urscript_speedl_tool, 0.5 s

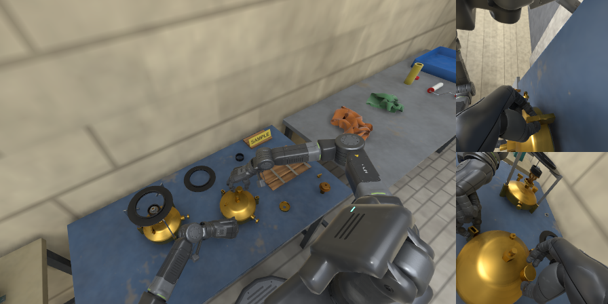R 8 843 539, 1 100 0, -100 1 5, 35, tips 15 22 124, 24 72 126, 7 72 125, -10 41 66, -21 39 59. L -27 891 388, 25 71 66, -95 6 29, 0, tips 15 -37 125, 16 -58 125, 6 -45 63, -10 -42 56, -22 -42 51. Base. Camera 939, -4 74 67, 100 5 0

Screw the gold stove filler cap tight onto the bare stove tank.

speedl(in_tool([0.000, 0.001, 0.001, -0.01, -0.01, -0.66]), a=5) # right
rq_move(162) # right
set_thumb([0.000, 0.000, 0.000]) # right
set_index([0.000, 0.000, 0.000]) # right
set_middle([0.000, 0.000, 0.000]) # right
set_ring([0.000, 0.000, 0.000]) # right
set_little([0.000, 0.000, 0.000]) # right
speedl(in_tool([0.000, 0.000, 0.000, 0.00, 0.00, 0.00]), a=5) # left
rq_move(254) # left
set_thumb([0.000, 0.000, 0.000]) # left
set_index([0.000, 0.000, 0.000]) # left
set_middle([0.000, 0.000, 0.000]) # left
set_ring([0.000, 0.000, 0.000]) # left
set_little([0.000, 0.000, 0.000]) # left
set_base([0.000, 0.000, 0.000])
